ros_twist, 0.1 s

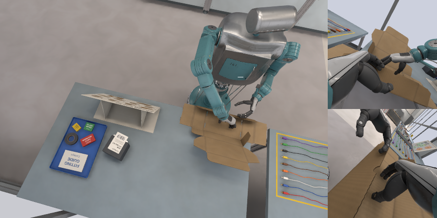R 480 6 879, 1 -3 -100, 10 99 -3, 57, tips 15 12 125, 21 83 126, 4 83 126. L 386 63 936, 33 -88 -34, -93 -37 6, 55, tips 15 -12 124, 21 -82 125, 5 -82 126. Base. Camera 979 -336 2056, -39 -7 -92, -24 97 3

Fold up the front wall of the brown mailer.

right_twist: {linear: {x: 0.000, y: 0.000, z: 0.000}, angular: {x: 0.00, y: 0.00, z: 0.00}}
right_gripper: {position: 0.059}
right_thumb: {thumb_x: 0.000, thumb_y: 0.000, thumb_z: 0.000}
right_index: {index_x: 0.000, index_y: 0.000, index_z: 0.000}
right_middle: {middle_x: 0.005, middle_y: -0.010, middle_z: -0.001}
left_twist: {linear: {x: -0.173, y: 0.000, z: -0.046}, angular: {x: -0.47, y: -0.39, z: 0.06}}
left_gripper: {position: 0.057}
left_thumb: {thumb_x: 0.000, thumb_y: 0.000, thumb_z: 0.000}
left_index: {index_x: 0.000, index_y: 0.000, index_z: 0.000}
left_middle: {middle_x: 0.000, middle_y: 0.000, middle_z: 0.000}
cmd_vel: {linear: {x: 0.000, y: 0.000}, angular: {z: 0.00}}
